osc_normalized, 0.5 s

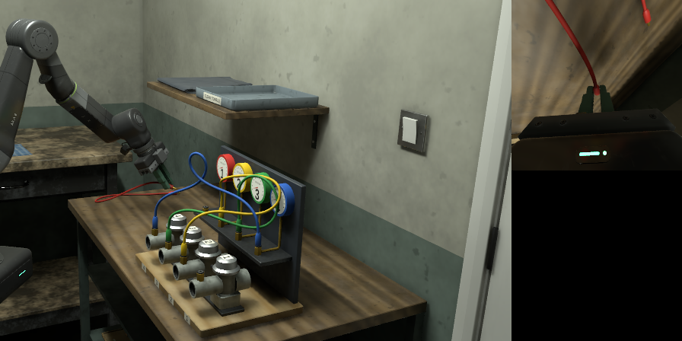R 469 416 98, 46 23 -86, 23 90 36, 12. Base. Camera 954 -1321 648, -12 96 -27, 99 13 5

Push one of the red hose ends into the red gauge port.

[0.083, -0.395, 0.146, 0.304, 0.156, -0.462, 1.00, 0.000, 0.000, 0.000]
